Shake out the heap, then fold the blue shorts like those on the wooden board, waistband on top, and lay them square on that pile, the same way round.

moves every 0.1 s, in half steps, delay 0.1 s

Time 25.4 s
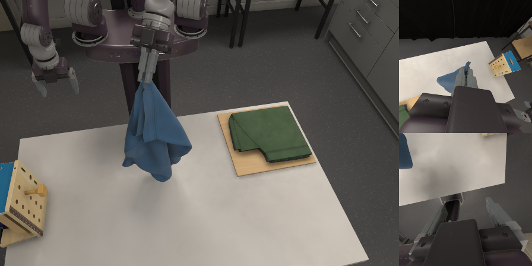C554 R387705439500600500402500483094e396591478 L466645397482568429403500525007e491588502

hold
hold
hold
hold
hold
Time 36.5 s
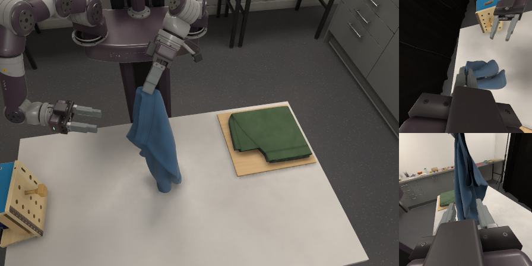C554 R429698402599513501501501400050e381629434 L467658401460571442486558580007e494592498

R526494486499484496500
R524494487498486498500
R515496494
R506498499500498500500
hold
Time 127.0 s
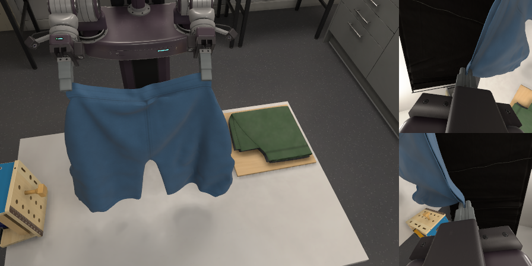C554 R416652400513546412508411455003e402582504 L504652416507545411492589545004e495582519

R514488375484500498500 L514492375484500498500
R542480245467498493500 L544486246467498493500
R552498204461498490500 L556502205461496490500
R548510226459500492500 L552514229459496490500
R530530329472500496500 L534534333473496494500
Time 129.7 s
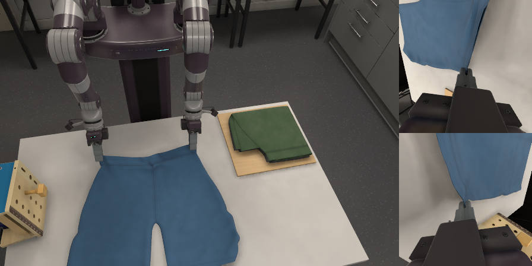C554 R413766411507588452515452414003e410646430 L501766428503587452484548586004e500647447

hold
hold
hold
R495508522504500503500 L497508524504500501500
R492518543506500503500 L494518544508500501500
R491520549508500501500 L493522550508500501500
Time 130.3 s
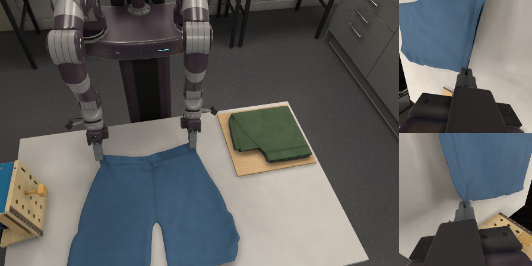C554 R412769416506589455516454412003e410648430 L500768433502589455484545588004e499649447

R491520549508500501500 L493520550508500501500
R491520549510500501500 L491518549510500501500
R491518547510500501500 L491518549510500501500
R491516547510500501500 L493518550510500501500
R491514547510500501500 L493514548510500501500
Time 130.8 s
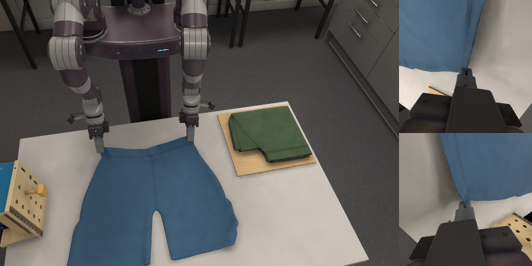C554 R409774427505592462517462409003e408654430 L498774445501592462483538591004e498655447

R491514549512500502500 L491512547512500502500
R493514550514500502500 L491512549512500502500
R493512550514500502500 L491512549514500502500
R491510547514500504500 L491512549514500502500
R491510547514500502500 L491510547514498502500
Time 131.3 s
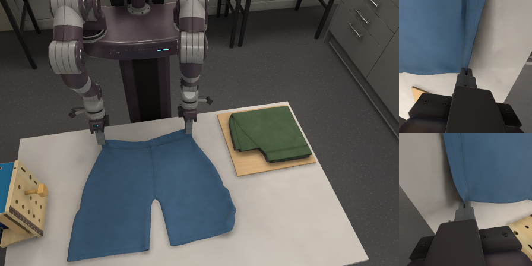C554 R407778441502597474517474405003e407657430 L495778459500596474483526595004e496658448

R492510545514500502500 L494508546514498502500
R492508541512500502500 L494508542514500500500
R495508538512500502500 L495510538512500500500
R496508532510500501500 L496508532510500501500
R496508526508500501500 L496508526508500501500
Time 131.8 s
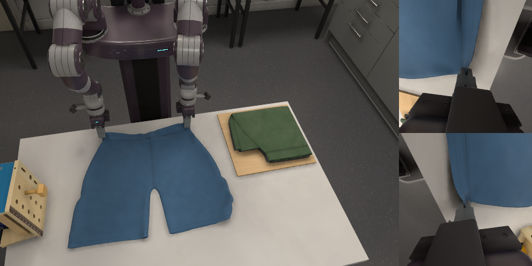C554 R405781450501599484517484403003e406660430 L494780467499599484482516597004e494661448

R497508522508500501500 L497508522508500501500
R498506518506500501500 L497506520506500499500
R498504512504500501500 L498502512
L499500504502500500500
L500500502
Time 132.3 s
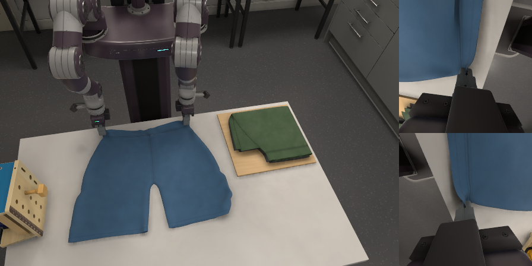C554 R405782454501599488518488402003e406662430 L493782471499599488482511598004e493663448

hold
hold
hold
R496498501 L502500502
R494500501 L505500505
R494502503 L507500505
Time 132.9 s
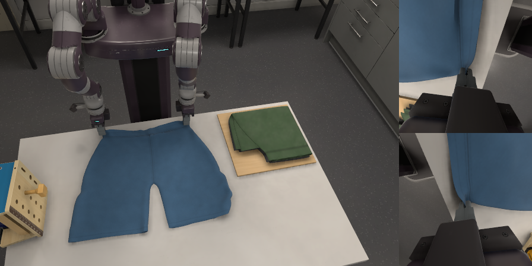C554 R404783454501599488518488402003e404662430 L494782471499599488482511598004e493663448

R494502503500500500519 L505502507498500500518
R495500507 L503500508
R496498512 L500496512500500500500
R498494512 L498494512
R498490512 L499490510
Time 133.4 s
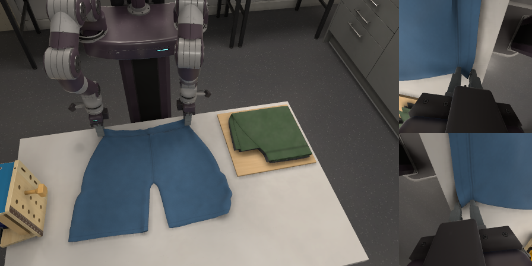C554 R403782455501599488518488402022e402663431 L494782473499599488482512598022e494664449

R499478510 L499478510
R499462508 L499464508
R500446502 L500448502
R502440498 L503440496
R502460498 L503460496
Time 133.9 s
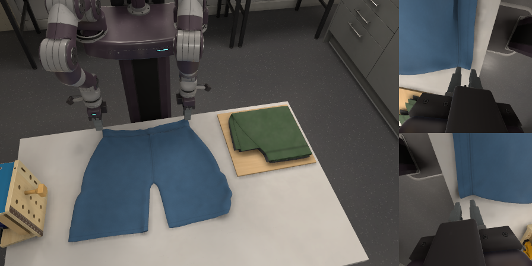C554 R403770456501599488518488402022e402652431 L494770474499599488482512598022e494653449

L500486498
R500498500 L500498500
hold
hold
R500498502
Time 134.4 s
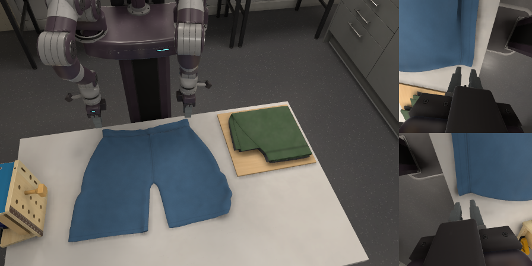C554 R403770456501599488518488402022e402650431 L494769474499599488482512598022e494651449

R499498504
R499496506
R501494508 L500500502
R501494506
hold
hold
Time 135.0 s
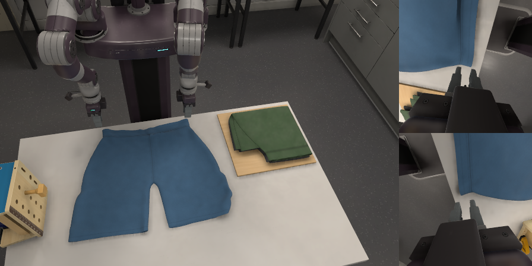C554 R403769457501599488518488402022e402650431 L494769474499599488482512598022e494651449

hold
R512492504500490500528 L504496503500484502528
R526484504502480502500 L506494503499468504500
R532480502502476502500 L508494503499462504500
R534480501502476502500 L510496501499462504500
R532482502504478501500 L508496501499464504500
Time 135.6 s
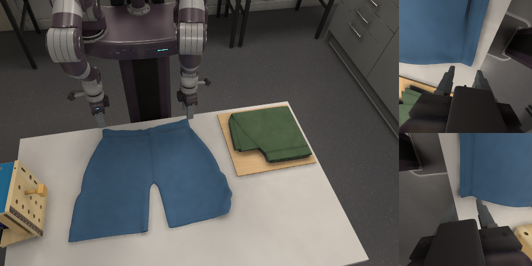C554 R408766457501599489531489406050e413646433 L495769474500599488460511591050e497651449

R530480502502476500500 L506494503499462504500
R530480502502476500500 L506492503500462502500
R530482502502478500500 L508494503500464502500
R530482502504478501500 L508494503499464504500
R532480500504476503500 L508494501499462504500
